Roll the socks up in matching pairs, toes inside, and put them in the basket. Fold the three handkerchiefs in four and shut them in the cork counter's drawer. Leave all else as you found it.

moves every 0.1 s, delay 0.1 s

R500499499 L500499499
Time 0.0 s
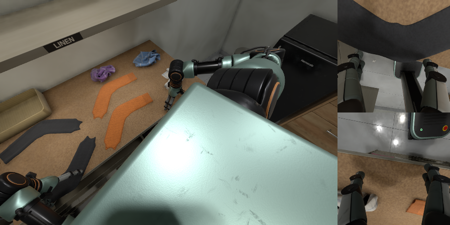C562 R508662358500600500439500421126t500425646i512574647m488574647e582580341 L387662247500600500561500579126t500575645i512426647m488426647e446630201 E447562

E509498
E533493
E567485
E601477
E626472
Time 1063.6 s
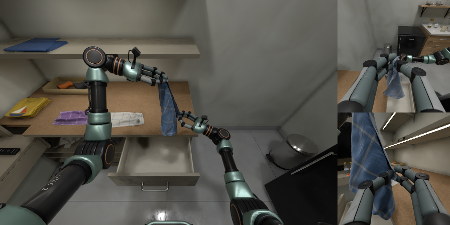C545 R514628372413483547548500588000t500492646i512508646m488505647e563630265 L493567363594534503502503400000t500504646i512498647m488498647e438601303 E500545

Rt500505499i500495500
Rt500504498i500498499m500495498
R500498499t500513493i500490495m500488494
Rt500522488i500484492m500481490
Rt500528483i500479489m500477487
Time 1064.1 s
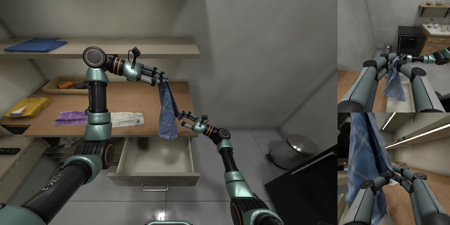C545 R514628372413483547548500588000t500493647i512505647m488504648e563630265 L493567363594534503502503400000t500504646i512498647m488498647e438601303 E500545

hold
hold
hold
hold
hold
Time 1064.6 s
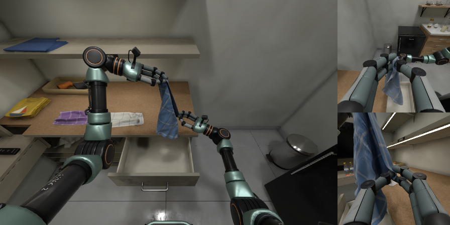C545 R514628372413483547548500588000t500495646i512504647m488501647e563630265 L493567363594534503502503400000t500504646i512498647m488498647e438601303 E500545

hold
hold
hold
hold
hold
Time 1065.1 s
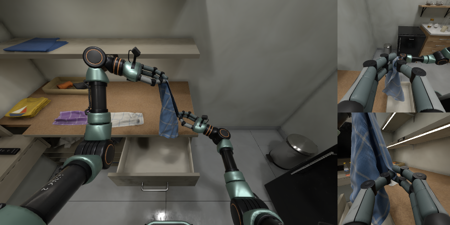C545 R514628372413483547548500588000t500495646i512504647m488501647e563630265 L493567363594534503502503400000t500504646i512498647m488498647e438601303 E500545

hold
hold
hold
hold
hold
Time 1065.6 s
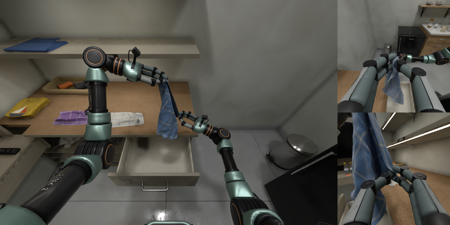C545 R514628372413483547548500588000t500495646i512504647m488501647e563630265 L493567363594534503502503400000t500504646i512498647m488498647e438601303 E500545

R503498498500499497500 L496503498
R506496496499499493500 L492506497501499501500
R508495496499500491500 L490508497
R508495496499500491500 L490507497500499501500
R507495496499499491500 L490508497500499501500
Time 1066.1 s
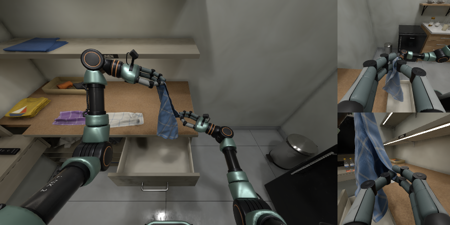C545 R517627371412492547547496588000t500495646i512504647m488501647e566630264 L490570363594535505503504400000t500504646i512498647m488498647e435604301 E500545

R507495496499499491500 L490508498500499501500
R507495496499499491500 L490508498501499501500
R507495495499499491500 L490507497501499502500
R507494495499500492500 L490509497
R507493496499500491500 L490510498500499501500
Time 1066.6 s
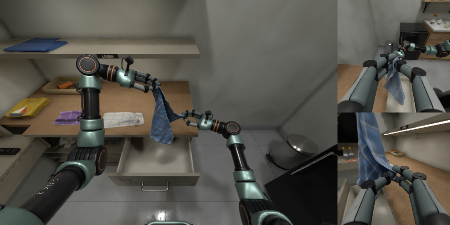C545 R521625369411507545545491589000t500496646i512504647m488501647e571630263 L485575362592537507505505400000t500504646i512498647m488498647e430606299 E500545

R507493496499499491500 L490510498500498501500
R507492496499499491500 L489510498
R507492496499499492500 L490511498501499501500
R507491495500499492500 L489511498501499502500
R508492495500500491500 L490510497
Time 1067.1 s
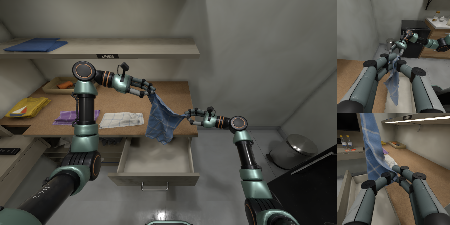C545 R524622368413521544542486590000t500496645i512504647m488501647e574629264 L480580362592539509508505400000t500504646i512498647m488498647e426609296 E500545

R507493495499500491500 L490510497500499501500
R506491496499499491500 L491511498500499501500
R505490496499499491500 L492513499500499501500
R504490496499499491500 L493513499501499501500
R503490495499500491500 L493513498501499502500
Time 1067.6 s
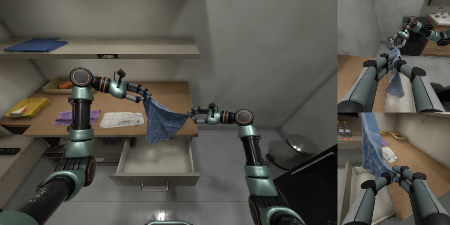C545 R528619366417535543538481590000t500497645i512504647m488501647e577627267 L475587362591541510509505401000t500504646i512498647m488498647e422611293 E500545

R503489495499500491500 L493513498
R504490495499499491500 L493513498500499501500
R504490495499499491500 L493514498500498501500
R504490495499499491500 L493514498
R502491495499499492500 L494512498501499501500
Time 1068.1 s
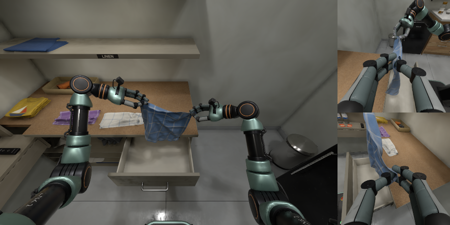C545 R530614364423549541534476591000t500497645i512504647m488501647e578625271 L471594361590543513511506401000t500504646i512498647m488498647e419614288 E500545

R501491496499500492500 L496512498501499502500
R500491496499500491500 L497511498
R500491495499499491500 L497511498500499501500
R500491495499499491500 L496512498500498501500
R501491496499500491500 L496512498
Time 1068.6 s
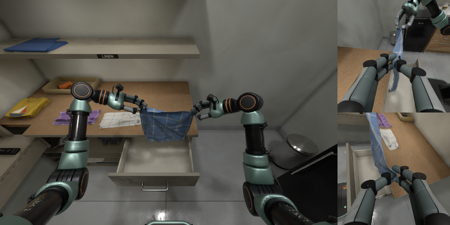C545 R531610362432562539529473592000t500497645i512504647m488501647e573623277 L469602361588545515513507401000t500504646i512498647m488498647e416617284 E500545

R500491496499500491500 L496512498501499502500
R500492495499499492500 L497511498
R501495496499499495500 L498506499
R501497498
hold
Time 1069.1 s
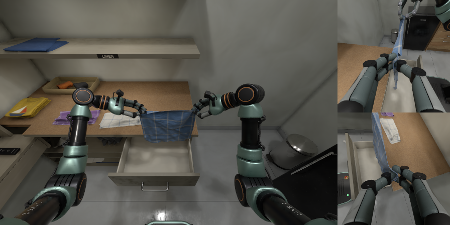C545 R531607360440571538524471593000t500498645i512505647m488502647e569621281 L467607361587546517514508401000t500504646i512498647m488498647e416619281 E500545

L501499498
hold
hold
hold
hold
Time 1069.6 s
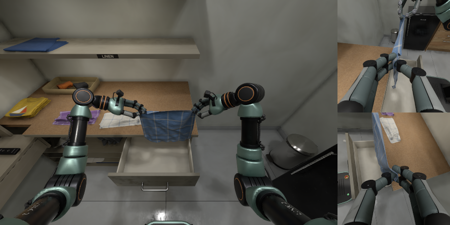C545 R531607360440571538524471593000t500498645i512504647m488502647e568621282 L467607361587546517515508401000t500504646i512498647m488498647e416619281 E500545

hold
hold
hold
hold
hold
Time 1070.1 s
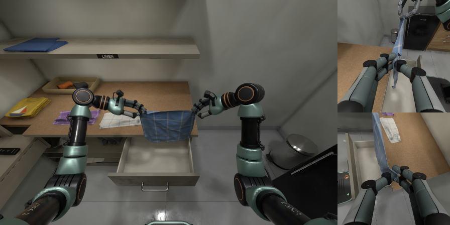C545 R531607360440571538524471593000t500498645i512504647m488502647e568621281 L467607361587546517514508401000t500504646i512498647m488498647e416619281 E500545

hold
L500499499
hold
hold
hold
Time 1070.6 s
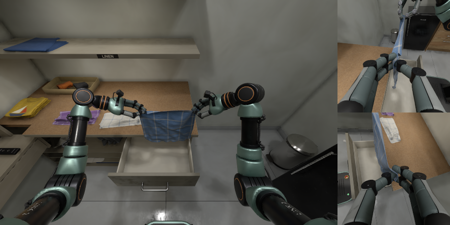C545 R531607360440571538524471593000t500498645i512504647m488502647e568621281 L467607361587546517514508401000t500504646i512498647m488498647e416619281 E500545

hold
hold
R504502500 L504502499500499500500
R509505500501501499500 L508505500500499501500
R511507500 L511506500501499501500
R511506500 L511506500501499501500
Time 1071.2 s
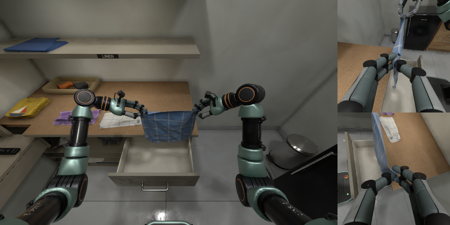C545 R533609361441571539525470592000t500498645i512504647m488502647e572622280 L469609361587547517515508402000t500504646i512498647m488498647e419620281 E500545

R511506500 L511506500
R510507500 L510507500501499501500
R510507501501501499500 L510507500
R510506501 L510506500501499500500
R510506500 L510506500501499501500
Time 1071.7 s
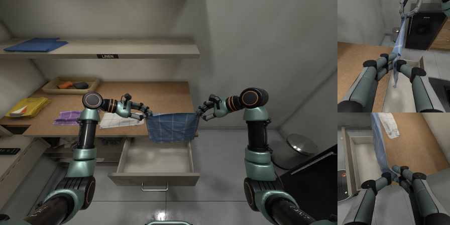C545 R538612361442571539525470592000t500498645i512504647m488502647e576622278 L474612362586547519517510402000t500504646i512498647m488498647e423622280 E500545

R510506500 L510506500501498501500
R510506500501500499500 L510506501
R510506500 L510506501
R510507500 L510507500500499501500
R510506501500501499500 L510507500501499501500
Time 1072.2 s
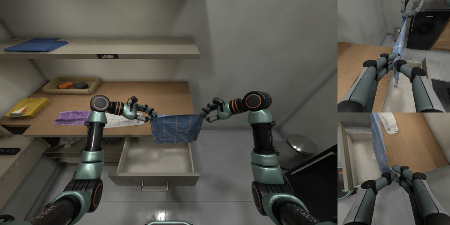C545 R543616362443571540525469592000t500498645i512504647m488502647e582622275 L480616363585548522519511402000t500504646i512498647m488498647e429624279 E500545

R510506500501501499500 L510506500501499501500
R509506501 L509506501501499501500
R506506504 L505505504501498501500
R502504507501501499500 L502504507501498501500
R499503509 L500503509502498501500
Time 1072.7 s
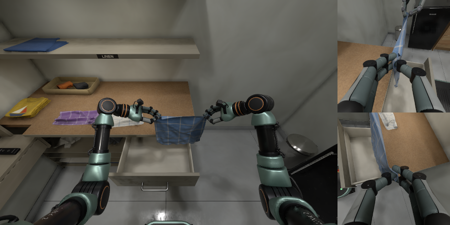C545 R548620364444572541526468591000t500498645i512504647m488502647e585621273 L484620365584549525521512403000t500504646i512498647m488498647e435625278 E500545

R498503509501501498500 L499503509502498501500
R499503509501501498500 L499503508502497501500
R500502509502501499500 L500503508502497501500
R500502509502501499500 L500503508501498501500
R500503508 L500503509501498501500
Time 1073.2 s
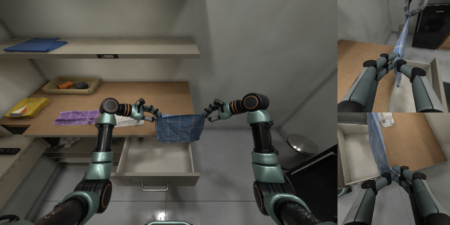C545 R548622369446572544526465590000t500498645i512504647m488502647e582621275 L484622369582550529525515404000t500504646i512498647m488498647e436624278 E500545

R500503509501501499500 L500503509502497501500
R499504509501501499500 L500503509502497501500
R499503509502501499500 L499503509502498501500
R500503509502501499500 L499503508502498501500
R500502509501501499500 L500503509502497501500
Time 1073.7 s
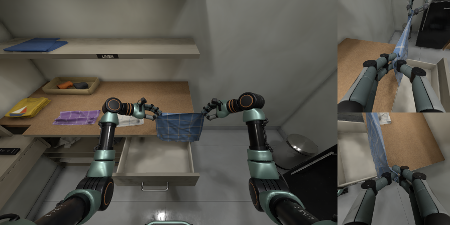C545 R548624374448572546527463589000t500498645i512504647m488502647e579621278 L484625375580550534528518406000t500504646i512498647m488499647e437623280 E500545

R500503509501501499500 L500503509501497501500
R500503508501501498500 L500503508501498501500
R499504508501501499500 L500504508502498501500
R499504508502501499500 L500504508502498502500
R500504508 L499504508502498502500
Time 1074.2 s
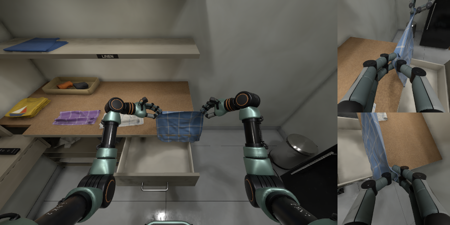C545 R548627380450572548528461588000t500498645i512504647m488502647e576620280 L484627380577551539532522408000t500504646i512498647m488499647e439622282 E500545

R500503508501501499500 L500504508502498501500
R500504509501501499500 L500504508501498501500
R499504509 L500504508501498501500
R500504509501501499500 L499504509502498501500
R500504508501501499500 L500504508502498502500
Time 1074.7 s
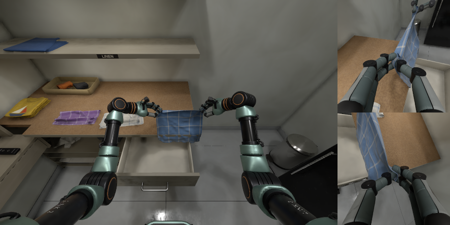C545 R548629384452572550528459587000t500498645i512504647m488502647e574619282 L485630385575551542534524409000t500504646i512498647m488499647e440621283 E500545

R500504508502501499500 L500504508502498502500
R499504508 L500504508501498501500
R499504508501501499500 L500504508501497501500
R500504508501501498500 L500504508502498501500
R500503508 L500504508502498501500
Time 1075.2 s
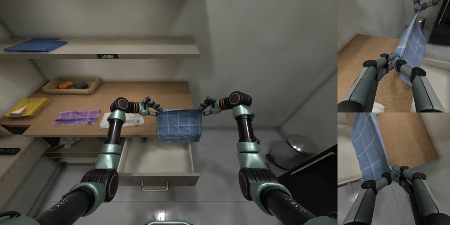C545 R548632389453572552529457586000t500498645i512504647m488502647e572618284 L484632390572552546537527411000t500504646i512498647m488499647e441620285 E500545

R500504508501500499500 L499504508502498501500
R500504509502501499500 L500504508502498502500
R500504508 L500504508501498502500
R499503507 L500503507501498502500
R499503506501500499500 L499504506501498502500
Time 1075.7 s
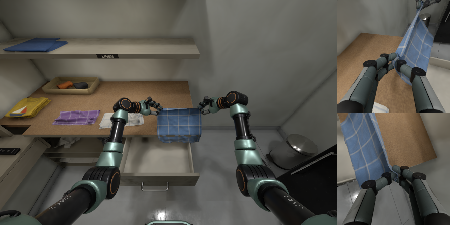C545 R548635394456572554529455584000t500498645i512504647m488502647e570617287 L485635395569552550539530413000t500504646i512498647m488499647e442618287 E500545

R500504506 L499504506502498502500
R500504506501501499500 L500503506m500519489
R500504506 L500503506502499501500
R500503506 L500503507502498502500
R500503507501500499500 L500504506501498502500
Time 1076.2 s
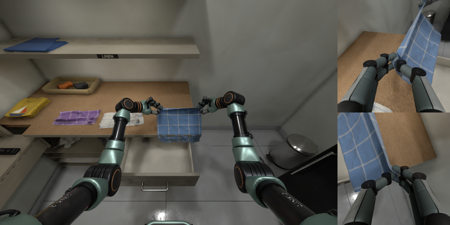C545 R548637398457572555529453584000t500498645i512504647m488502647e569615289 L485638399566553553541534415000t500504646i512498647m488499647e443617288 E500545

R500504506 L500504506501498502500
R500504506501501499500 L500504506502498502500
R499503506 L500503506
R499503506 L500504506501499502500
R500504507501500499500 L499504506501498502500
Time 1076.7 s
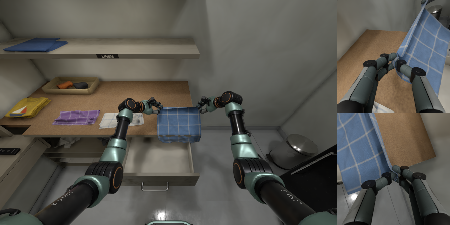C545 R548640403458572556529452583000t500498645i512504647m488502647e568613292 L485641403563554556542537417000t500504646i512498647m488499646e445615291 E500545

R500504506 L500504505502498502500
R500501503 L500501503
hold
hold
L499499498
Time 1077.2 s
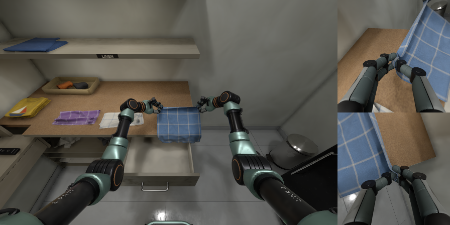C545 R548642405458572556528451583000t500498645i512504647m488502647e567611293 L485642405560554559543539419000t500504646i512498647m488499646e445614291 E500545

hold
hold
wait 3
E491501
E468503
E435507
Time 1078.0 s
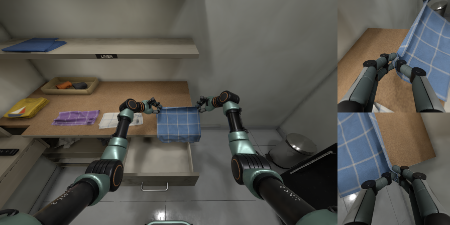C545 R542642407457572555525451584000t500498645i512504647m488502647e565611296 L478642405558554561546539421000t500504646i512498647m488499646e443614289 E498545

E402511
E379513
E373514
E386513
E414510
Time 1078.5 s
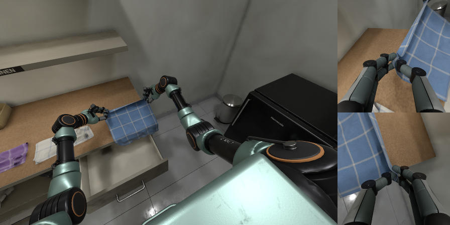C548 R451641406435572526481451585000t500498645i512504647m488502647e525610321 L396641373521554581579539454000t500504646i512498647m488499646e423614255 E468548

hold
hold
hold
hold
hold
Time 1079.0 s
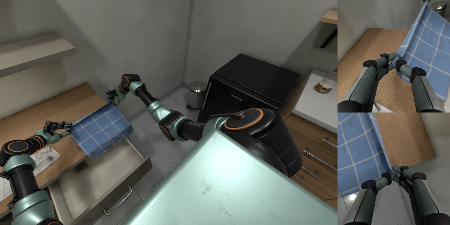C550 R412640391431572510461451578000t500498645i512504647m488502647e504610325 L367641346501554584588539473000t500504646i512498647m488499646e420613237 E455550

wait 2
E505499
E526498
E558497
E593496
E618495
E627495
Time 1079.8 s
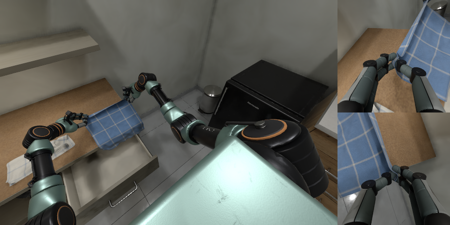C549 R442640404434572523477451584000t500498645i512504647m488502647e521610322 L390641368517554582581539457000t500504646i512498647m488499646e422613252 E466549

E619495
E594496
E557497
hold
hold
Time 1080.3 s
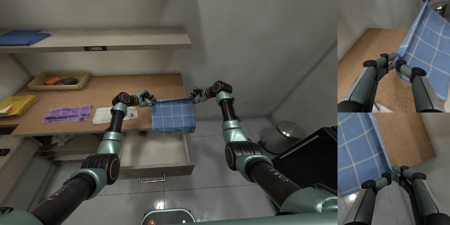C548 R542641407457572555525451584000t500498645i512504647m488502647e565610296 L478641405558554561546539421000t500504646i512498647m488499646e443614290 E498548

hold
hold
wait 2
R499500502502501501500 L500499502501499500500
R499501505503502502500 L500500506502498500500
R499501507503503502500 L500501507502498500500
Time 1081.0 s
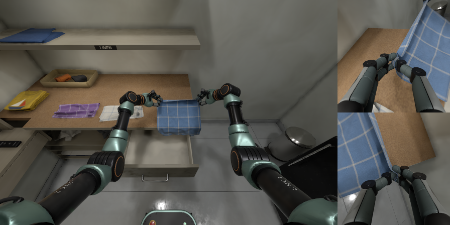C548 R548641407458570558529450582000t500498645i512504647m488502647e567611294 L484642407560554560544540420000t500504646i512498647m488499646e445613292 E500548

R500500508504503502500 L500501507502498500500
R500500507504502502500 L500500507502497500500
R500501506504502502500 L500500507503497500500
R500500507504502502500 L501500507503498500500
R499501507503502503500 L501501507502498500500
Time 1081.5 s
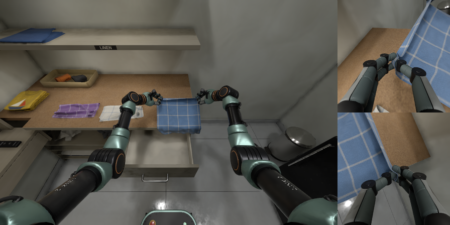C548 R548642411458566563534447578000t500498645i512504647m488502647e567610294 L484642411557552564547543423000t500504646i512498647m488499646e446612293 E500548

R499500507503502503500 L500500507502497500500
R499501507504503502500 L500501506502497500500
R499500507504503502500 L500501506503498500500
R500500506503502502500 L500500506503498500500
R500499503502501502500
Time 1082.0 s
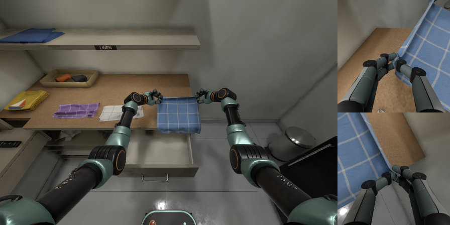C548 R547643415458560568540444573000t500498645i512504647m488502647e566609295 L485644415555549568551545427000t500504646i512498647m488499646e447609296 E500548

L500499500
hold
hold
hold
hold
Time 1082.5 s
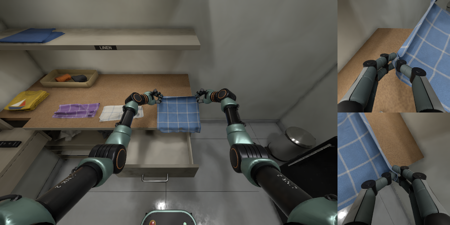C548 R547643416458558570541444572000t500498645i512504647m488502647e566609296 L485644416554548569551547428000t500504646i512498647m488499646e447609296 E500548

R499499499
R499498499
hold
R499498499
hold
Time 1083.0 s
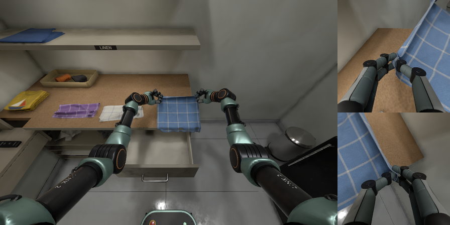C548 R547643416458558570541444572000t500498645i512504647m488502647e566609296 L485644416554548569551546428000t500504646i512498647m488499646e447609296 E500548

hold
hold
hold
hold
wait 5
R500501495501500499500 L500501495501500501500
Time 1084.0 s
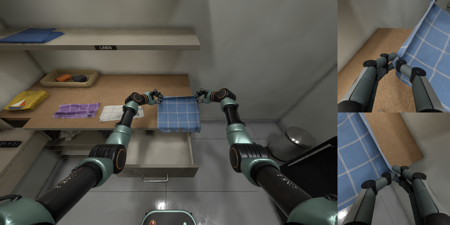C548 R547643416458558570541444572000t500498645i512504647m488502647e566609296 L485644416554548569551546428000t500504646i512498647m488499646e447609296 E500548

R499504491502499499500 L500503492501501501500
R499505489502498499500 L500504490501502502500
R500504490 L499504490502502502500
R500505491501499499500 L500505490
R499505491501499499500 L500504491502501501500
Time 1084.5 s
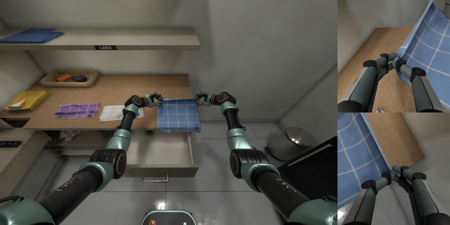C548 R547646413457557570539442571000t500498645i512504647m488502647e566612292 L485646413554548569549549428000t500504646i512498647m488499646e447612293 E500548

R499505491502499499500 L500505490502502502500
R500505490502498499500 L499504490502502502500
R500502489502498498500 L499501489502502502500
R500498487502498498500 L499498488502502502500
R499497487502498498500 L500497487502502502500
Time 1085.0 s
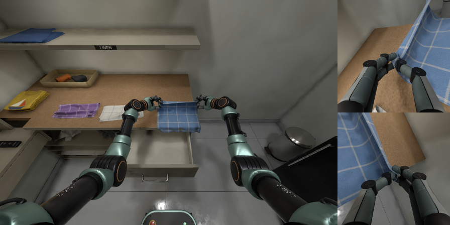C548 R547648408457556570535439571000t500498645i512504647m488502647e567616288 L484648408555548569545553428000t500504646i512498647m488499646e447616289 E500548

R500497487502498498500 L500496486503502503500
R500497487502498499500 L500497487503503503500
R500497487502498499500 L500497487502503502500
R499496487502498498500 L500496487502503502500
R499496487502498498500 L500497487503502503500
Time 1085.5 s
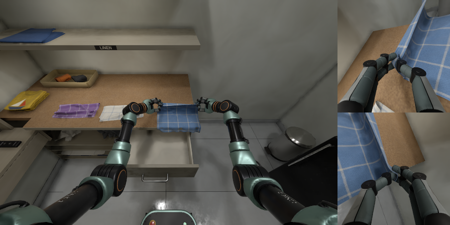C548 R547647401456555571530435570000t500498645i512504647m488502647e568621280 L485647401556547568539558428000t500504646i512499647m488498647e448621281 E500548

R499497487502498498500 L500497487503502503500
R500497487502498499500 L500497487502502502500
R500499487502498498500 L500498487502503502500
R500500488502498498500 L500500488503503503500
R500502487502497498500 L499502488503503503500
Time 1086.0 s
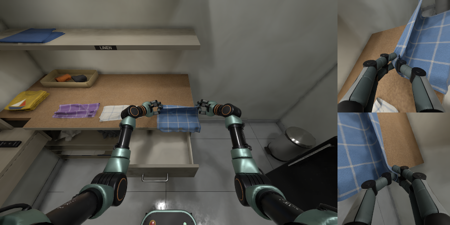C548 R547647395456555571526432568000t500498645i512504647m488502647e569625274 L485647395556547568533563430000t500504646i512498647m488498647e448625276 E500548

R500501487502497498500 L499501487503503503500
R500501487502498498500 L500502487503503503500
R499501488503498498500 L500501487503502503500
R499502487503498498500 L500501487502502502500
R500501487502498499500 L500501487502503502500
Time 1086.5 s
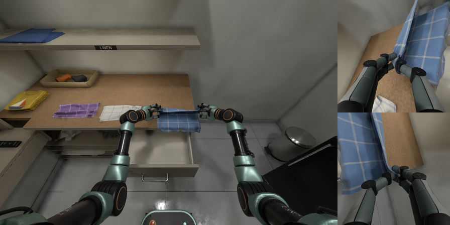C548 R547648390455553571521428567000t500498645i512504647m488502647e571627269 L485648390557547568527568431000t500504646i512499647m488498647e449627271 E500548

R500501487502497498500 L500502487503503503500
R500502488502497498500 L499502488503503503500
R500504489502498498500 L500504489502502502500
R500505489502498498500 L499504490502502502500
R499505490502498499500 L500506490502502503500
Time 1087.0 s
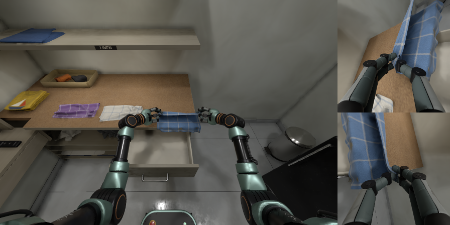C548 R547650384454553571516426565000t500498645i512504647m488502647e572629263 L485650384558546567521571433000t500504646i512498647m488498647e449629266 E500548

R499505490502498499500 L500505490503503503500
R500506490502498498500 L500505490503503502500
R500505490502498498500 L499506490502502502500
R499506490502498498500 L499506490502502503500
R500506490502498498500 L500506490502502503500
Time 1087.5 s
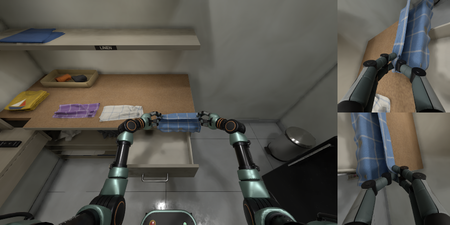C548 R547653379452552571511423563000t500498645i512504647m488502647e573630258 L485653379559546567514575435000t500504646i512498647m488498647e448631261 E500548

R500506490502498498500 L500505490503502502500
R500505491502498499500 L500505491503502502500
R500506491502498499500 L499507491502502502500
R500508492502498499500 L499507492502502502500
R499508493502499498500 L500508493502502502500
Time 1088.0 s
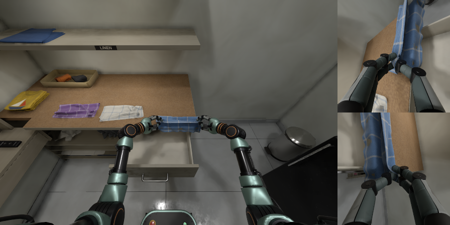C548 R547657375451550571507421561000t500498645i512504647m488502647e574631254 L484657375559546566509578438000t500504646i512499647m488498647e449632256 E500548

R499508493501499498500 L500509492502502502500
R500507492501498499500 L500508492502502502500
R500507493502498499500 L499507493501502502500
R500508493 L499508493501502502500
R499508493501499499500 L499508493502502502500
